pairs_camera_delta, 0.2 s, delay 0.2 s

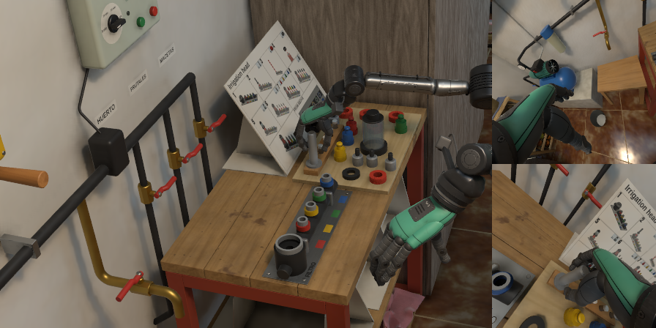R 182 -47 2121, 9 84 54, -94 -11 32, 35, tips 15 22 124, 24 72 125, 6 72 125, -10 40 66, -22 39 60. L 276 167 1345, 12 84 54, 98 -18 7, 96, tips 15 12 123, 21 -106 124, 4 -106 125, -13 -107 122, -28 -104 102. Base. Camera 1970, -11 -83 -54

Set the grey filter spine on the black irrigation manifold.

R: position x=+0 y=+2 z=+0 rotation rx=+0.0 ry=+0.0 rz=+0.0 grip=-7 thumb thumb_x=+0 thumb_y=+4 thumb_z=+0 index index_x=+0 index_y=-5 index_z=+0 middle middle_x=+0 middle_y=-5 middle_z=+0 ring ring_x=+0 ring_y=+0 ring_z=+1 little little_x=+0 little_y=+0 little_z=+0 | L: position x=+0 y=+0 z=+0
